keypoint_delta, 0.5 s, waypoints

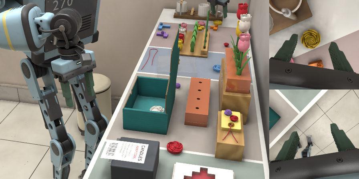R -152 525 842, 10 99 -10, -68 0 -74, 66. L 459 636 1871, 23 95 19, 67 -1 -74, 65. Base. Camera 1547, 0 51 86, 100 0 0

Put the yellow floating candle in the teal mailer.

R500500500 L497544504 B500500500
